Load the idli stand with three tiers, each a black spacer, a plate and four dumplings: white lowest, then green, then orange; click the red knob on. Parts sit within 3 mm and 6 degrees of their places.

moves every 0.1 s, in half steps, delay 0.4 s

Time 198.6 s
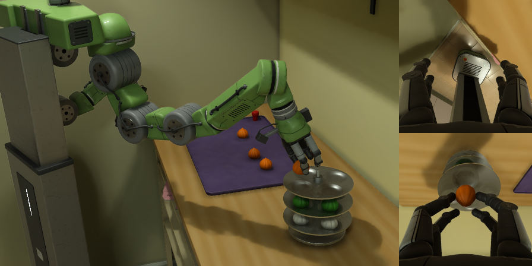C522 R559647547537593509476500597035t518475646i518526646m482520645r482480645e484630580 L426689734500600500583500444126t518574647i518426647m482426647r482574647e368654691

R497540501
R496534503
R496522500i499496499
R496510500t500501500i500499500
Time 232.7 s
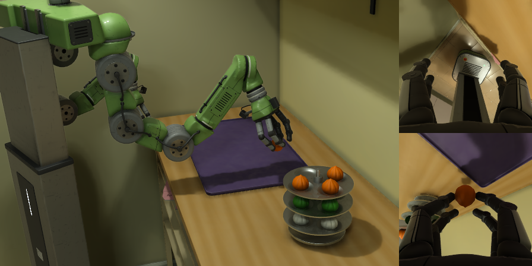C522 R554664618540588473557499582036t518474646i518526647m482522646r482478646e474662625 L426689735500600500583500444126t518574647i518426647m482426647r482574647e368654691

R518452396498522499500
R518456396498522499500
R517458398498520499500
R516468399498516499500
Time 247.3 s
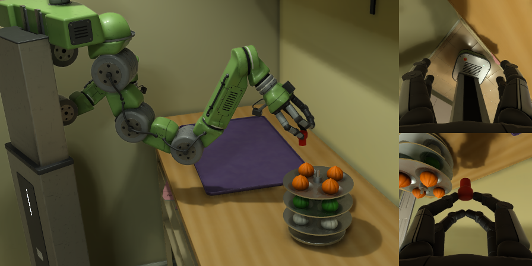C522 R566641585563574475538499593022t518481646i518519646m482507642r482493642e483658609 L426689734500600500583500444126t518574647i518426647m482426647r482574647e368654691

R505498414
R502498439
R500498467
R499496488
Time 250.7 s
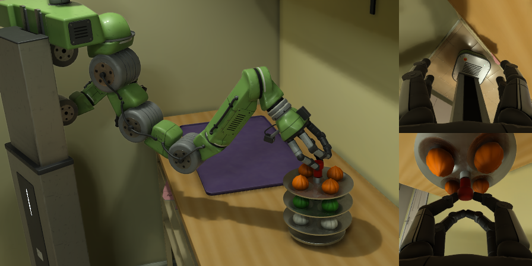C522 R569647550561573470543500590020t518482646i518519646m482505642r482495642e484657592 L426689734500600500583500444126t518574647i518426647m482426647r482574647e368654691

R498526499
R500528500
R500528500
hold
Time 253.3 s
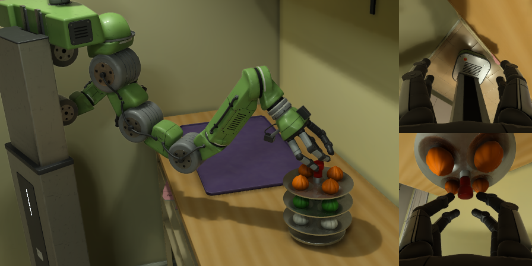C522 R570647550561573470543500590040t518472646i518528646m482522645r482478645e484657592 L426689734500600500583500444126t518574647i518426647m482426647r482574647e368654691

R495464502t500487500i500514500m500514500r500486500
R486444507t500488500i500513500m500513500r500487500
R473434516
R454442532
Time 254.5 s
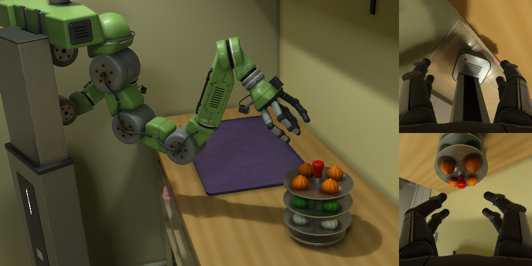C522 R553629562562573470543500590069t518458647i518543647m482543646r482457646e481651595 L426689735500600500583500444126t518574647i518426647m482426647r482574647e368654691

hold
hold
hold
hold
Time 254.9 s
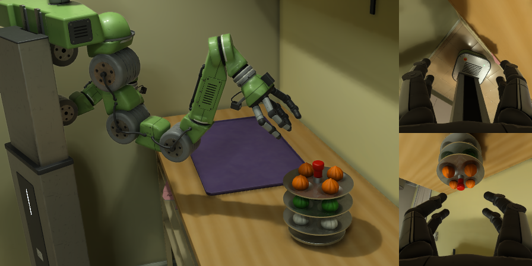C522 R549628565561573470543500590069t518458647i518543647m482543646r482457646e478650598 L426689734500600500583500444126t518574647i518426647m482426647r482574647e368654691

hold
hold
hold
hold
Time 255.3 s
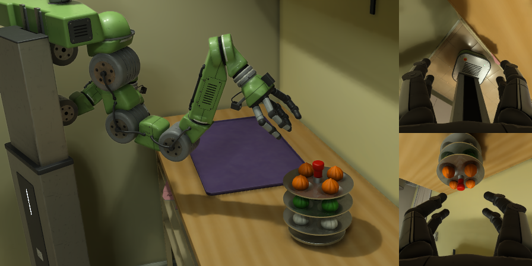C522 R549629565561573470543500590069t518458647i518543647m482543646r482457646e477650598 L426689734500600500583500444126t518574647i518426647m482426647r482574647e368654691

hold
hold
hold
hold
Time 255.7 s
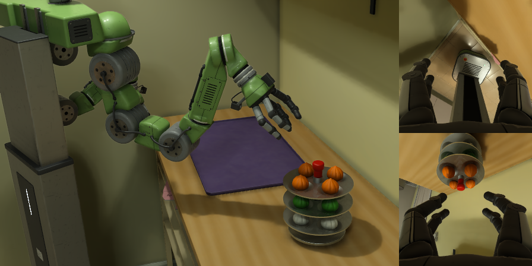C522 R549629565561573470543500590069t518458647i518543647m482543646r482457646e477650598 L426689734500600500583500444126t518574647i518426647m482426647r482574647e368654691

done
